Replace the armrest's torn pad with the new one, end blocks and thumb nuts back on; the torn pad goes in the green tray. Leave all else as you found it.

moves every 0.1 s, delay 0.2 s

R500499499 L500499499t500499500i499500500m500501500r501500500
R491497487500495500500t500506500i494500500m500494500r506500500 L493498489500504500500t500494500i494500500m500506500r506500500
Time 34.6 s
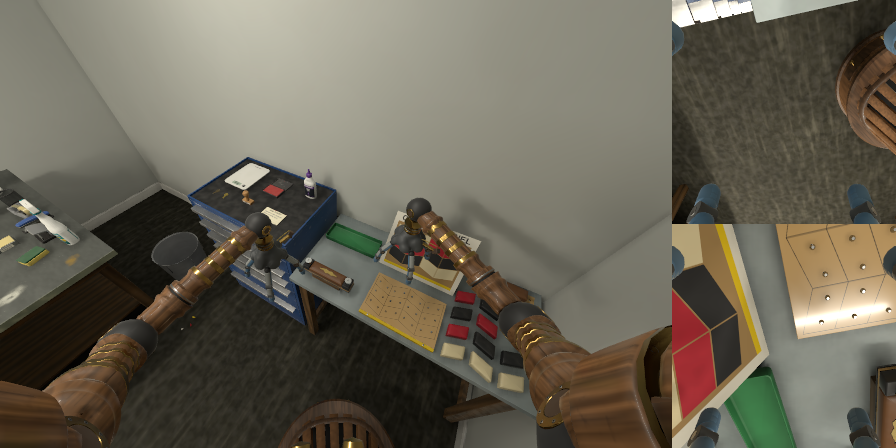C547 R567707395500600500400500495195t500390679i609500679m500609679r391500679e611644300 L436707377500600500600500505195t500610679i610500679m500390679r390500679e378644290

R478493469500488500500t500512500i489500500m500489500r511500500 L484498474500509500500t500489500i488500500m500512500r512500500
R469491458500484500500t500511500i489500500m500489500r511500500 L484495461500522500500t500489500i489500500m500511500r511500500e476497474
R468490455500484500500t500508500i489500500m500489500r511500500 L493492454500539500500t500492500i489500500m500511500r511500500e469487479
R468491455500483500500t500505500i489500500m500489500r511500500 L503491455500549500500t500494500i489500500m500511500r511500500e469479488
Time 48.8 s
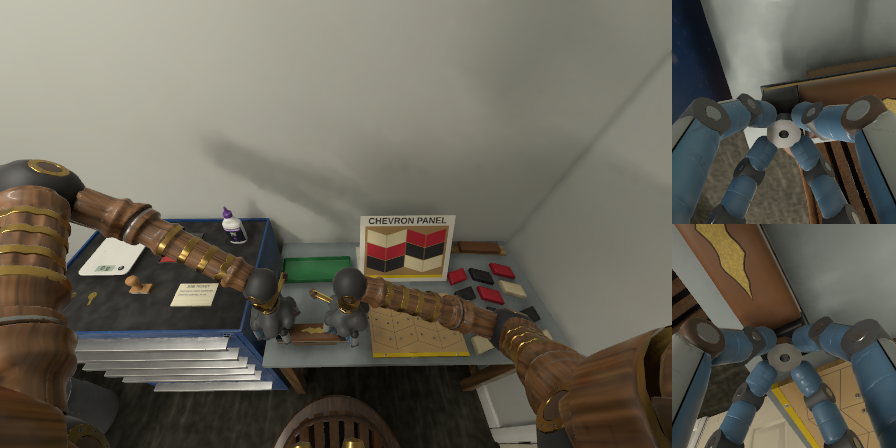C547 R505696319500600500595500532025t500478678i523500679m500522678r478500678e605649299 L453696318500600500581500559026t500522680i523500680m500477680r477500680e371563328

R500499499500478500500m500489495e506481518 L500499499500478500500t500486492i481500488m500519489r520500488
R500499499500457500500t500507497 L500499499500457500500i481500489
R500499499500448500500t500508496i487500493m501488493r511501494e511460539 L500499499500448500500r519500489
R500498499500446501500t500509495i485499492m501486492r513501493 L500499499500446500500
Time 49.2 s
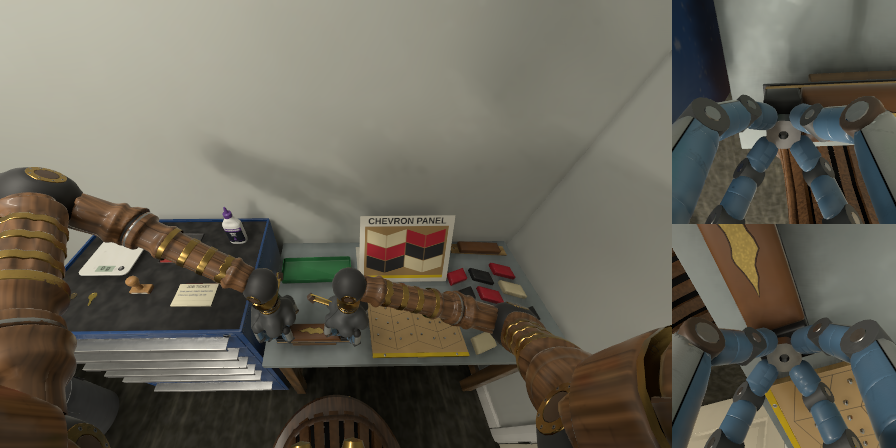C547 R505697319500600500585500552023t500479678i522500678m499521678r479499677e605647302 L453697318500600500566500575023t500521679i521500679m500478678r479500679e368566326

R501499499500446501500t500510495i483499491m501484491r515501492e505458536 L501499499500447500500
R501499499500447500500t500511495m501483491r516501492 L501499499500447501500
R500498499499447500500r516501491 L501499499500447501500
R500498499499447500500e496459530 L501498499500447500500
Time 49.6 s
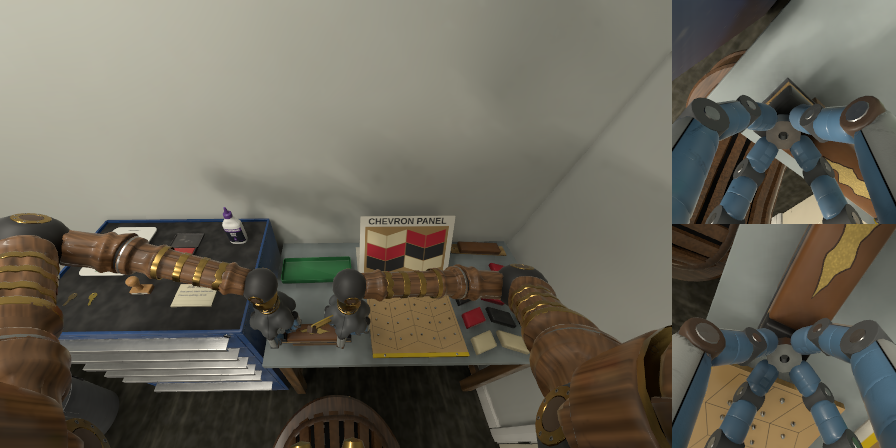C547 R506697319500600501519499598022t500479678i522500678m499521678r480500677e609629319 L453697318501600499490501599023t500520679i521499679m499478678r479500679e358582315

R501499499499447501500 L501498498501447500500
R500499499499447500500e492458527 L501499498500447501500
R500498499500447500500 L501499499500447501500i482502490m502518490r519499489
R500498499500447500500e487461522 L501499499500447500500
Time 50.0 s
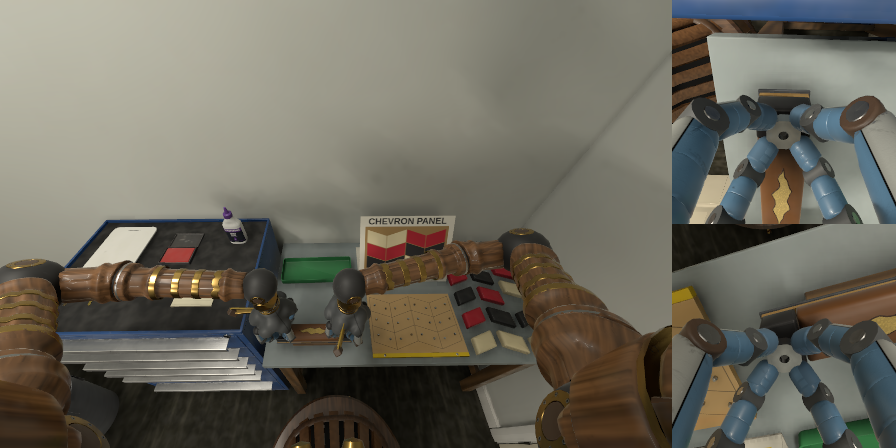C547 R506696319500600500433500575022t500479678i521501678m499521678r480500677e606606335 L453697318501600499414501552023t500520679i521499679m499478678r479500679e353605299

R500499498499447500500 L501498499500447500500
R501499498499447500500i483498491m503483491e483460519 L501498499500447501500
R501498499499447500500 L501499499500447501500
R501498498499446500500 L501499499500447501500
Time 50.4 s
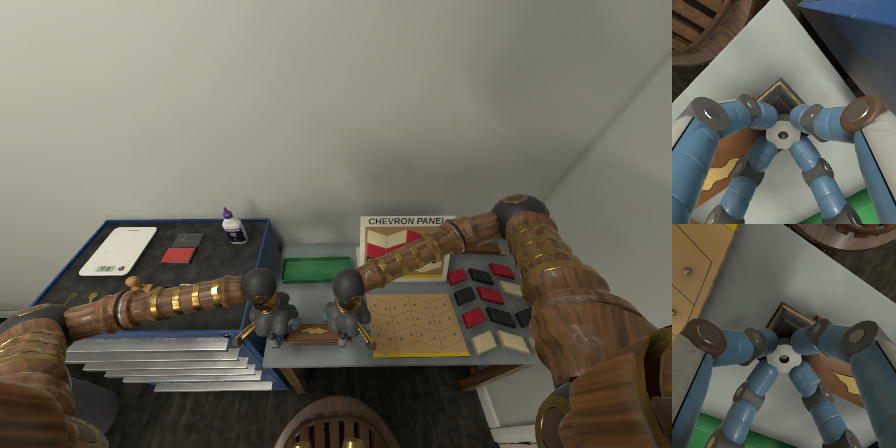C547 R505696319501600500401500512022t500479678i521501678m499521678r479499677e601594342 L453696318501600499402501482023t500520679i521500679m501478678r479500679e353619288

R501499498500446500500e478462514 L501498499500447501500
R501499498500447500500 L501498499501447501500
R501498498499447500500 L501499499501447501500
R501498498499447500500e474465509 L501499499500446501500i481500489m499518490r518501490
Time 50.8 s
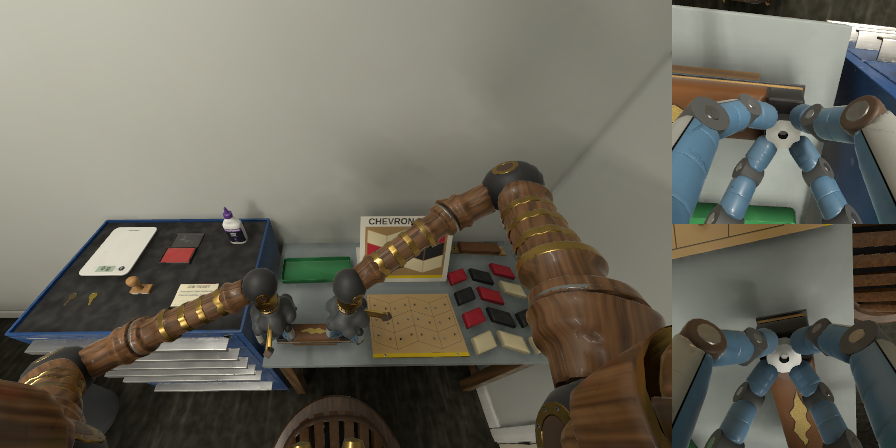C547 R505696319500600501424501435022t500479678i521500678m499521678r479500677e592577349 L453697318501600499446499416023t500521679i522500679m501478678r479499678e359637274

R501499499500447500500 L501498500500446501500
R501499499500447500500 L501498500500448501500
R501498499499450500500e471469503 L501499499500450501500
R501498499499453500500 L501498499500452501500e522515486
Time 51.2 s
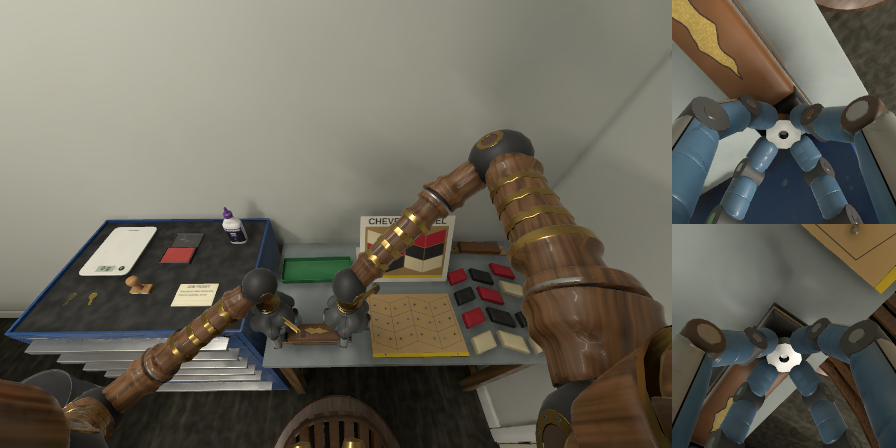C547 R505696319500600500506500400022t500479678i521500678m500521678r480499677e577559354 L453696319501600499535499406023t500521679i521500679m500479678r479501679e377657255

R501499499500454500500 L501498499500454501500e506503499
R501499499500454500500 L501499499501455501500e500500503
R501498499500463500500 L500498499501463501500e500501502
R501498499500481500500 L500498499500481500500
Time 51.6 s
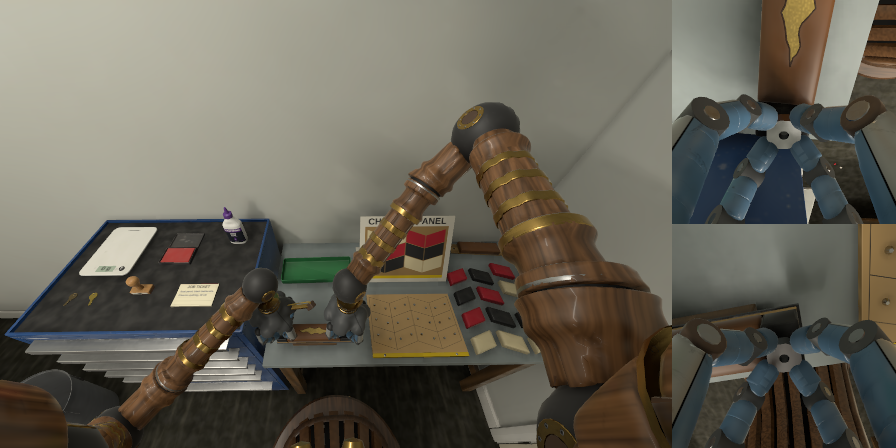C547 R505696319500600500571500429022t500479678i521500678m500521678r480500677e563547354 L453697318500600499588499453023t500521679i521500678m500479678r479501679e382661251

hold
Rt500510495i486498493m502487493r514501493
R501499499t500507496i489498494m502490495r511501495
R501499499500501500500t500504498i494499497m501494497r506501497 Lt500492496i490501495m501510495r511499495e496497505
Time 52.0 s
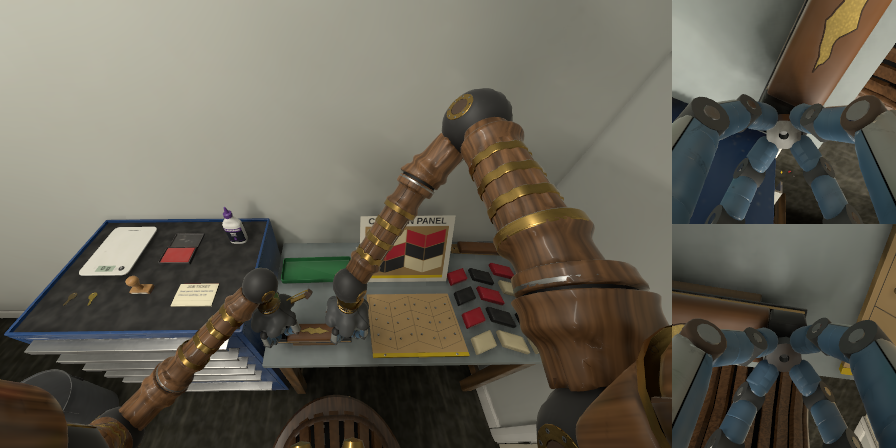C547 R505696319500600500582500442022t500479678i522500678m500521678r480500677e560544354 L453696318501600499595499469023t500521679i521500678m500479678r479501679e382662251

R501499499500503500500t500501500i499500500m500499500r501500500e506504501 L500499499500503500500t500499500i499500500m500501500r501500500e491493509
R501500499500504500500t500499500i501500500m500501500r499500500e509507501 L501499499500505500500t500501500i501500500m500499500r499500500e491493509
R501500499500505500500t500499500r499500500e508505501 L501499499500505500500t500501500i501500500m500499500r499500500
R501500499500505500500t500498499i501500499m500502499r498500499 L501500499500505500500t500502499i502500499m500498499r498500499
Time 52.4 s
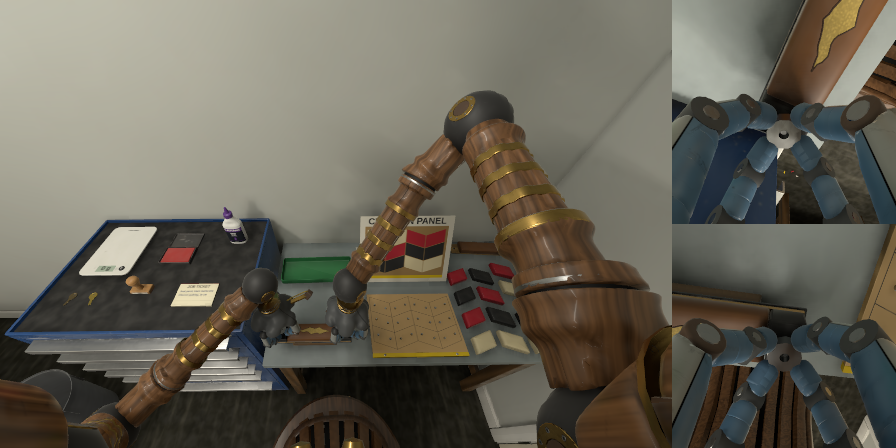C547 R505696319500600500580500440025t500478679i523499679m500522679r479500678e561545354 L453696319501600499594499466025t500522679i522500679m499478679r478501679e380660253

R501500499500505500500t500498499i502501499m500502499r498500499 L501500499500505500500t500502499i502500499m500497499r498500499
R501500499500513500500t500494500i506501500m500506500r494500500 L501500499500513500500t500506500i506500500m500494500r494499500
R500500499500532500500r494500501 L500500499501532500500t500505500m501495501r495499500
R501500499501547500500t500497501m500504501r496500501 L500499499501547500500
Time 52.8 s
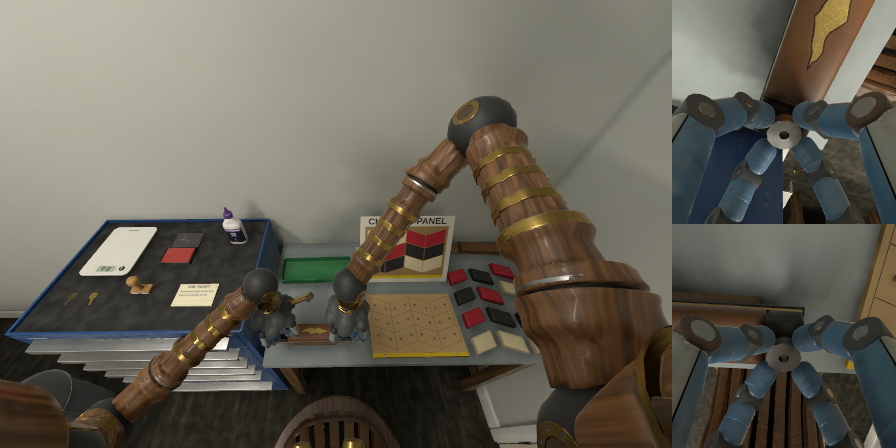C547 R506696319500600500574500433029t500475678i525500678m500524678r476500677e564547354 L453697319501600499590499457030t500525679i525500678m499475678r475501678e378659254

R501500499501552500500r498500501e532531498 L501499499500552500500
R501500499500552500500 L501499499500552500500
R501500499500551500500 L501499499500552499500
R501500499501551500500e526532493 L501499499499552499500
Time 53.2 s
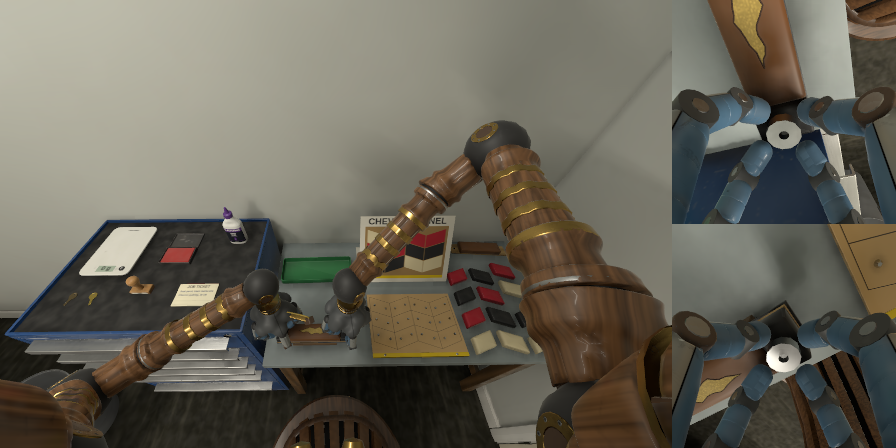C547 R505696319500600500513500401038t500471679i529500679m500529679r471500678e576558354 L453697319499600500542500409038t500529679i529500679m500471679r471500679e366647266

R500500499501551500500 L500499499499552499500
R500500499500552500500e525534490 L500499499500551499500
R501500498500552500500 L500499499500551499500
R501499498501551500500e522532488 L501499499500552499500
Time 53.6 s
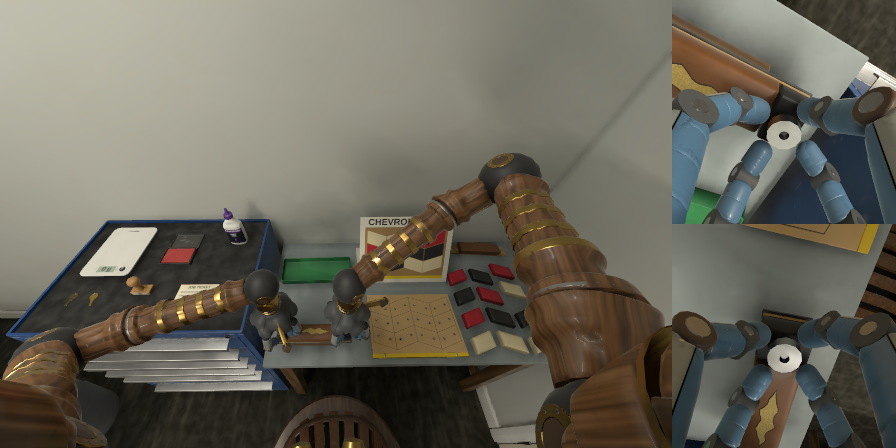C547 R505697319500600500438500422038t500471679i530500679m500529679r471500679e588573351 L453697318500600500463500407038t500529679i529500679m500471679r471500679e356629281

R501499499501551500500 L501499500500552500500
R500500499501552500500 L500499500500551500500
R501501499500552500500e517537482 L500499499499551500500
R501500499500551500500 L501499499499551499500
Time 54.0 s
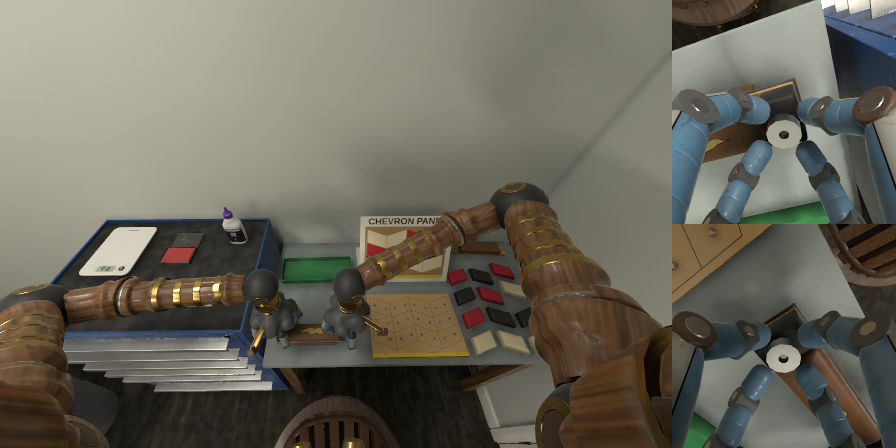C547 R506696319500600500400500490038t500471679i530500679m500529679r471500679e598588345 L453697319500600500408500462038t500529679i529500679m500471679r471500679e353611295

R500499499501551500500 L501499499500551499500e508458529
R500500498501551500500 L500499499500552500500
R500500499501551500500e509537476 L500499499500552500500
R501500499501552500500 L500499499500551499500
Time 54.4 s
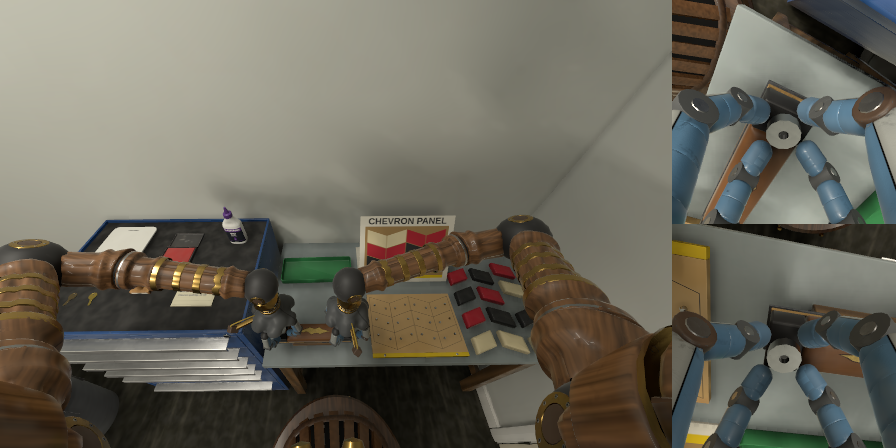C547 R505696319500600500424500565038t500471679i530500679m500529679r471500679e606604336 L453696318500600500408500539038t500529679i529500679m500471679r471500679e355593309

R501500499500552500500e505537473 L500499499500551499500
R500500499500551500500 L501499499500551500500
R500500499501551499500 L501498499500552500500
R500500499501552499500e496539468 L500499499500552500500
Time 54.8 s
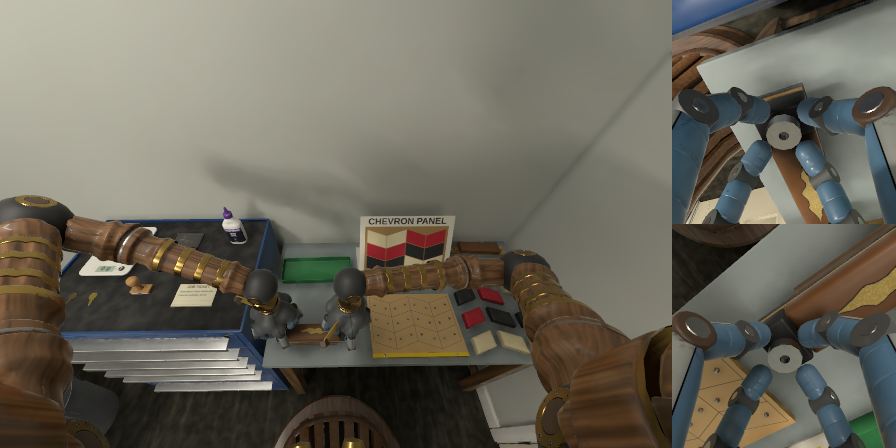C547 R506696319500600499503501600038t500471679i530500679m500529679r471500679e610626321 L453697318500600500473500596038t500529679i529500679m500471679r471500679e365572323

R500500498501552500500 L500499499500551500500
R500499498501551500500e491537464 L500499499500551500500
R500499498501551500500 L500499499500551500500
R500500499501541499500e487528471 L500499499500541500500
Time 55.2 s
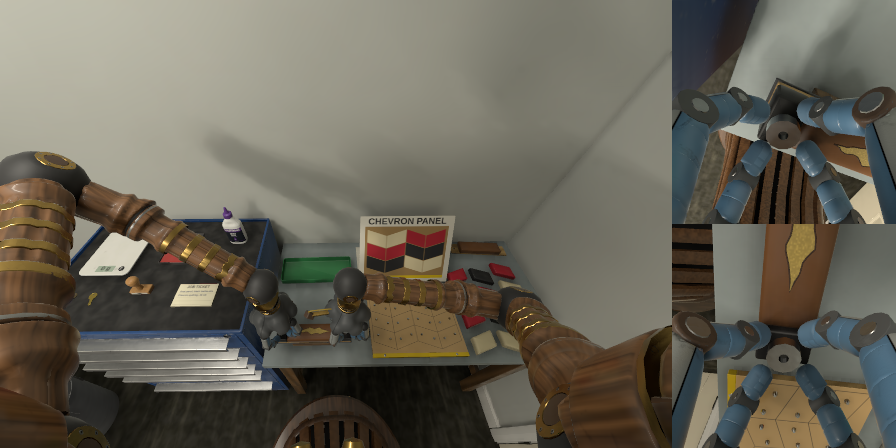C547 R505696319500600499567501574038t500471679i530500679m500529679r471500679e608639309 L453697318500600500542500591038t500529679i529500679m500471679r471500679e373560330

R500500499500520499500 L500499499499521500500
hold
R499500499501500500500
hold
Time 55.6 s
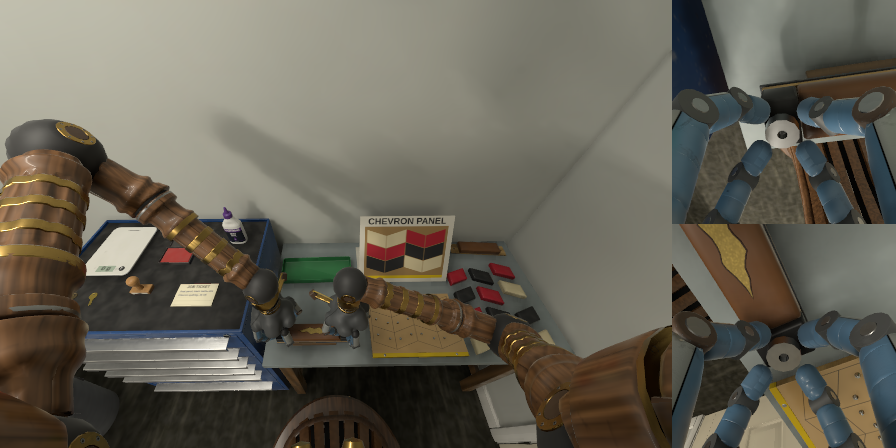C547 R505696319500600499594500535038t500471679i530500679m500529679r471500679e603651297 L453696319500600500580500560038t500529679i529500679m500471679r471500679e384550336

hold
R501499498500500500500t500506500i495500500m500496500r505500500 Lt500495500i495500500m500505500r505500500e495504498
R501499499500501500500i490500500m500490500r510500500 L501499499500501500500t500490500i489500500m500510500r510500500
R500500499500502500500t500506500i490500500m500495500r505500500 L500500499500502500500t500498499i496500498m500504498r503500498e496502499
